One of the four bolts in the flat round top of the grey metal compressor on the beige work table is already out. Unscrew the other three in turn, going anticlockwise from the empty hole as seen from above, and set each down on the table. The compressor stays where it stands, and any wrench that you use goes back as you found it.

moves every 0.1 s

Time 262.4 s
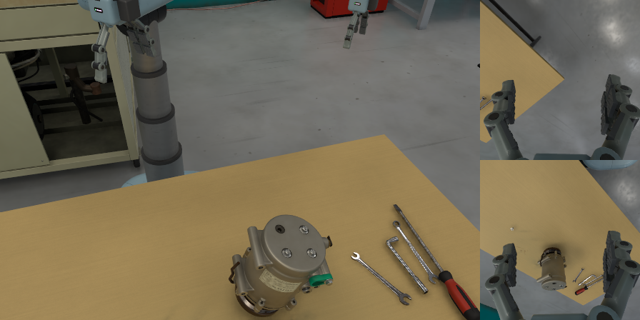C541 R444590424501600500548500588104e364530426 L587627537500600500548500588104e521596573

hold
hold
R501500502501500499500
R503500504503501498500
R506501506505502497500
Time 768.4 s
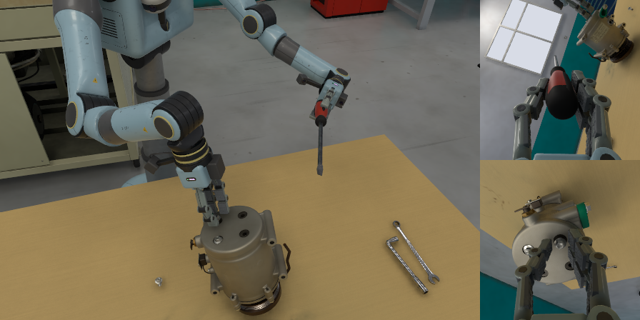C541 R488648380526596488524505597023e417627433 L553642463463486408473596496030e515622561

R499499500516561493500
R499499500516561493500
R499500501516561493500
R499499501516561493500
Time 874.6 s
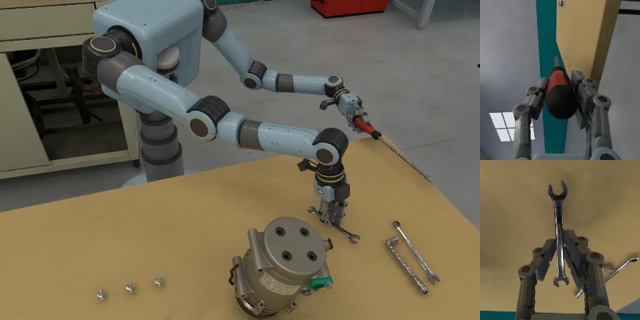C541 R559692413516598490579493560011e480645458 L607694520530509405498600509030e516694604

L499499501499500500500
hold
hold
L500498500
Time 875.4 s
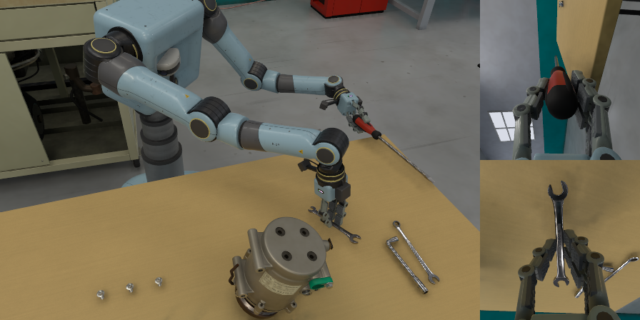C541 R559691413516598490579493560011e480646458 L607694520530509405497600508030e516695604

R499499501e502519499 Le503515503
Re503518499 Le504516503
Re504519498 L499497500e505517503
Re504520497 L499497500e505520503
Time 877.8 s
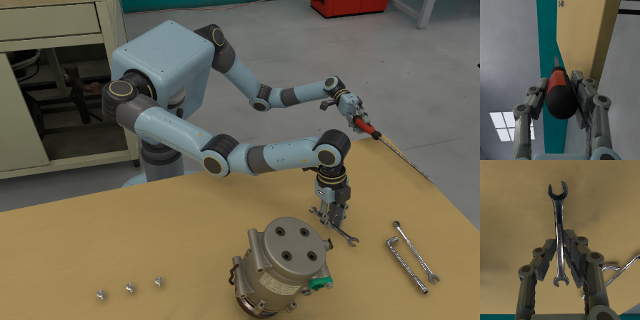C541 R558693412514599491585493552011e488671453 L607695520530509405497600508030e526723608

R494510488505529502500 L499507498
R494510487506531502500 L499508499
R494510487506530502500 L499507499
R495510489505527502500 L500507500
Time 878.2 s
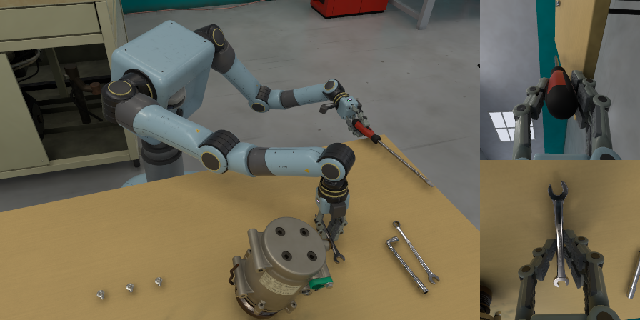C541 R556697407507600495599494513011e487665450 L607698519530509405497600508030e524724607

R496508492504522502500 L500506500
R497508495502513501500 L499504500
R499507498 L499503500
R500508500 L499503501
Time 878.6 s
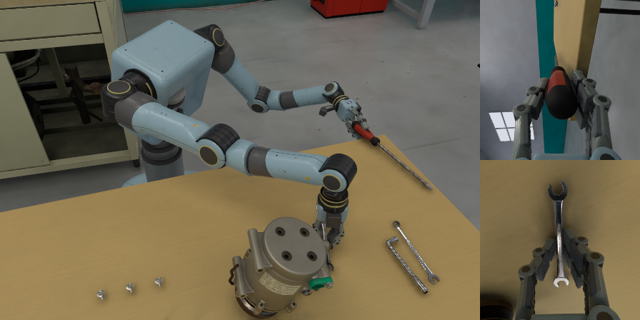C541 R555701405505600497600495492011e486660448 L607700519530509405497600508030e524724607

R500504501500500500500 L500502501
R499503501 L499501501
R499503500 L500501500
hold
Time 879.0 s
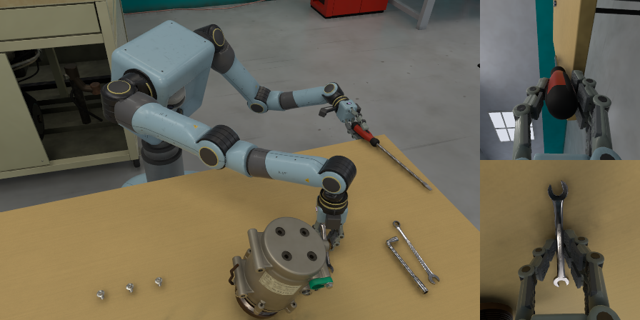C541 R555702405505600497600495492011e486661448 L607701520530509405497600508030e523725607

hold
hold
R500502500
R500501500500500500522 L500500500501500500511
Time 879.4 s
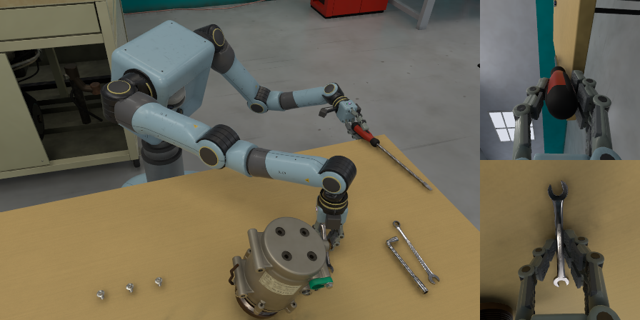C541 R555702405505600497600495492011e486660448 L607701520530509405498600508030e523725607

hold
hold
hold
R499500500
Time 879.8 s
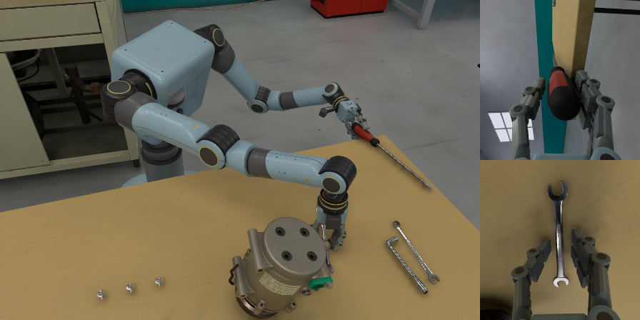C541 R555702405505600498600495492031e486660448 L607702519530509405498600509041e524724607

hold
L499500500
hold
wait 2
R500497503 L499499500500500500513
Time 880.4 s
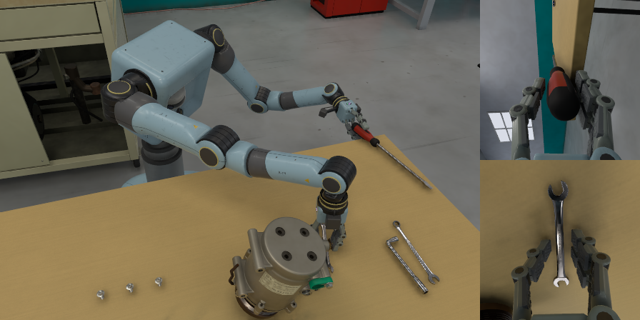C541 R555702405505600498600495492031e486661448 L607702519530509405498600509041e523725607

R500494508500500501500 L499499501
R501493517501500502500 L499499502
R502495524501500502500 L499499504
R502498528502500502500 L498500505
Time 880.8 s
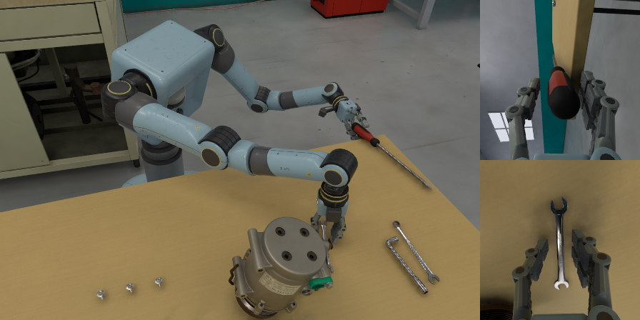C541 R556700410503600498600497492033e488664451 L607702520530509405497600509054e523725608

R501500527502500502500 L498500506
R500502521501500502500 L498499506
R500504514 L498498505
R500503507 L498499504
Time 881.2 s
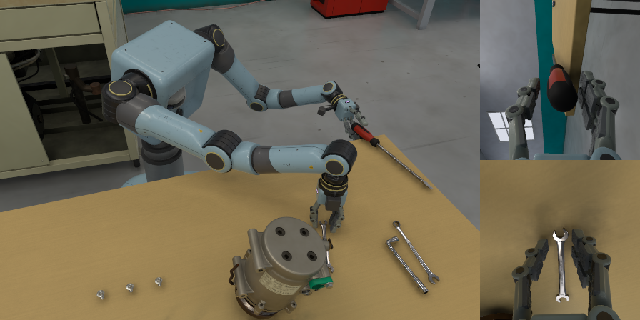C541 R556701419501600500600499491033e489670455 L606702522530509405497600509054e523725610

hold
hold
hold
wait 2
R500499499
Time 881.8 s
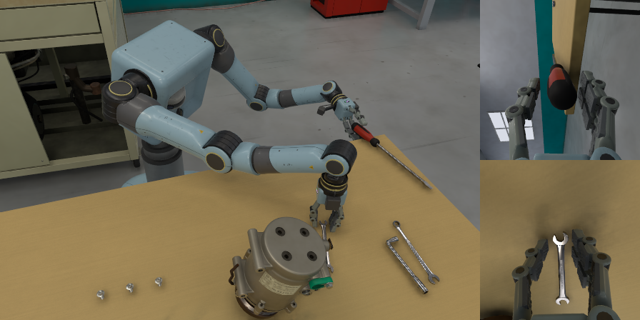C541 R556701420500600500600500491033e489670455 L606702523530509405497600509054e523725611

hold
hold
hold
R500501500501500501500 L498500508
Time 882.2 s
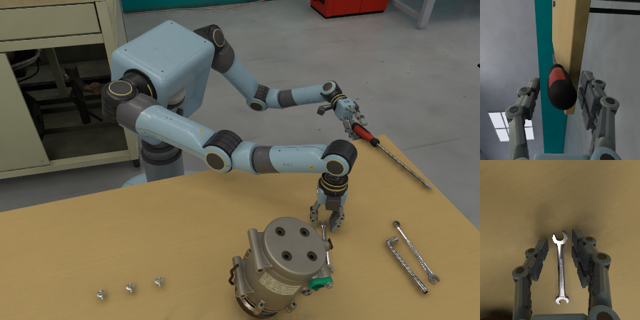C541 R556701419500600500600500491033e489670455 L606702523530509405497600509054e523725611

R500503501501501501485 L496500517
L493500528
L490497533501501499500
R499501500 L488491529506506497500
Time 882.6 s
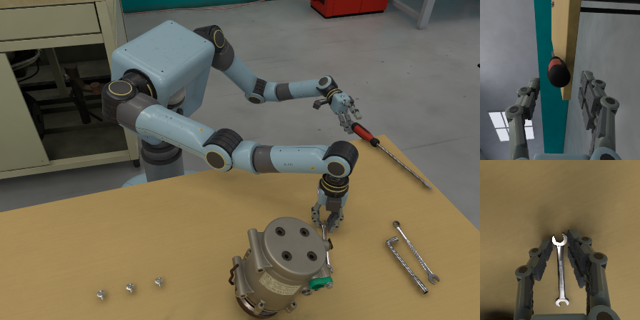C541 R557702420500600501600500491022e489668455 L603701534529511405498599510054e521723622

L488484520512511494500
L491479511516514492500
L495479507517514491500
L499481506518513491500
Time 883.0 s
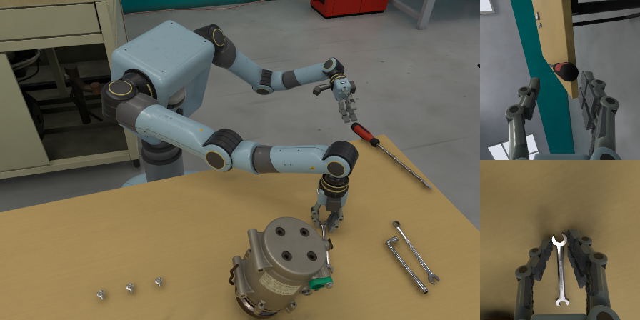C541 R557702420500600501600500491022e489669455 L600694539514528405512595530054e528715627

L502483506519512491500
R501500498500498500500 L507488501519511491500
R502500496499496499500 L511492494519511490500
R504500493498494498500 L512495486519511490500
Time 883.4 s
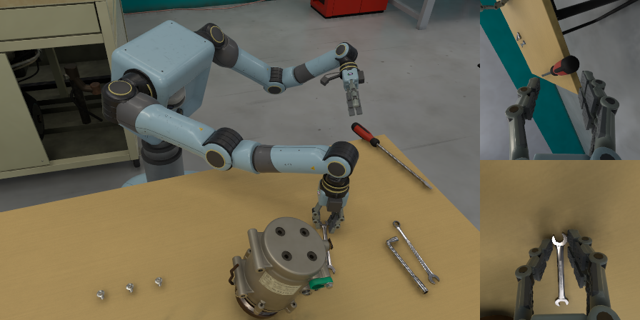C541 R557702419500600500600500494022e489668455 L603690538505551414530581550054e539707617

R505499491498493497500 L511493481520512490500
R506499488498491496500 L507491477520513491500
R508499486497489496500 L505491475520514492500
R509499485496487495500 L505494476519513493500
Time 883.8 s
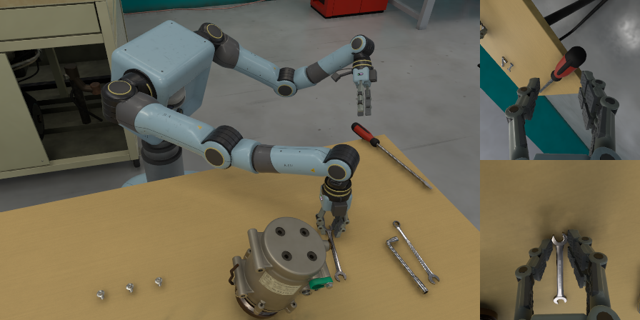C541 R560702414505600497600495507022e489665454 L606687530498572430550561561054e548696594

R510499485495487495500 L508498478518511493500
R510499484495486494500 L509503480517510492500
R511499483494486494500 L510507481517510491500
R511499482494485494500 L509511483518510491500
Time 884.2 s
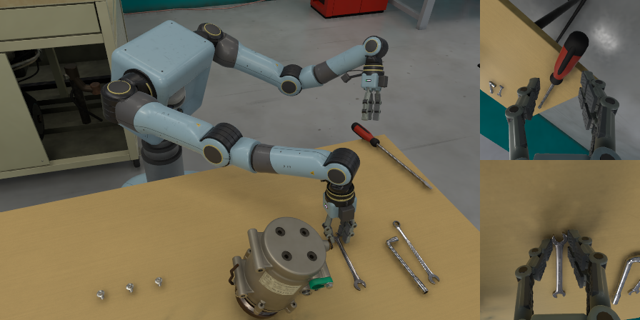C541 R563701408513599492596490524022e488661452 L610688523497585447563543565054e550684577

R511500482493486494500 L508511485518511491500
R511500482493486493500 L505510487519513491500
R511500483492487493500 L503509488520514492500
R510500485493488494500 L499507489521515492500
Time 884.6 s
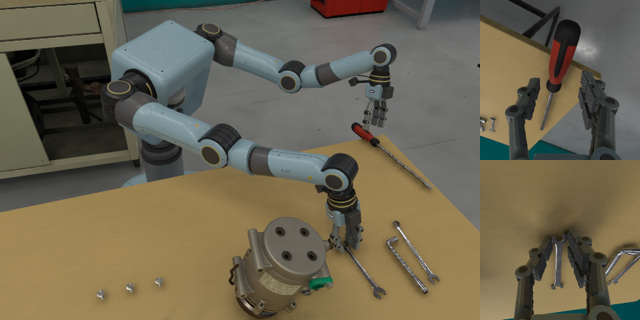C541 R568701401524596485588485546021e487661450 L612693517499597474579516559054e548674565

R509500487493489495500 L497504491521516493500
R507500489494491496500 L496501494518514494500
R506500490495492497500 L496499496513511496500
R505500492496494497500 L498499498507506497500
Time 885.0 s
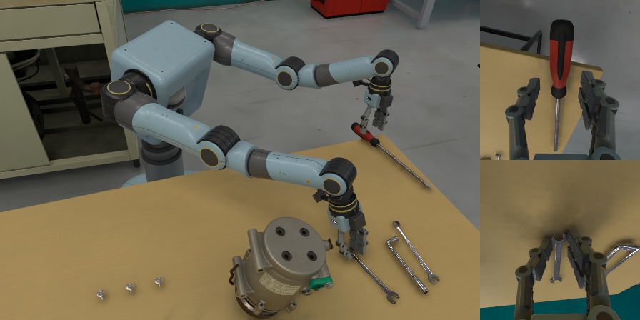C541 R571700396530593481581485557021e487661449 L610693514503600496589499545054e545665556

R504500494497496498500
R502500497498498499500
hold
hold
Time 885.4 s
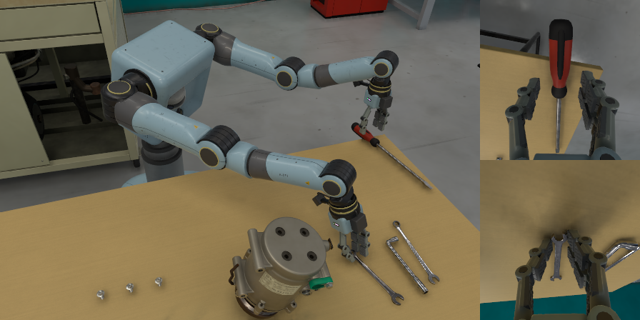C541 R572701395532592480579486560021e487661449 L610693514504600497589498545054e544665555

hold
R500500501500499500500 L501503499500499501500
R500500500499498500500 L501507498501498501500
R500500500499497500500 L501511498501499501500
R500500500499497500500 L500515499501499502500
